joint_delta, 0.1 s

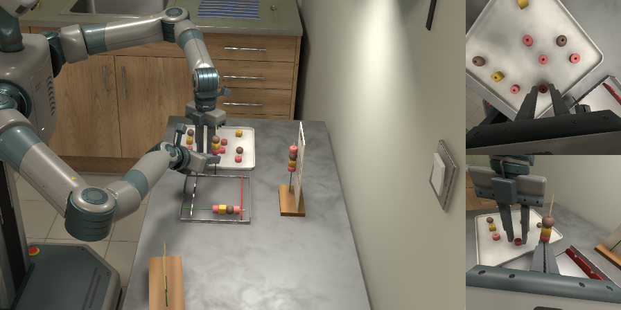R joints 76 47 -92 121 -148 30 50, 638 -29 61, 54 72 -44, 80 -60 0, 2. L joints 99 21 -104 97 98 -79 127, 602 56 29, 0 0 -100, 80 -60 0, 32. Torso joints 577. Base. Camera 695 -1573 1005, 0 86 -51, 100 2 3

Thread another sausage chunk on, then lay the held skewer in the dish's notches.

R499499498499501501499498 L490500496501489508503500 B500500500
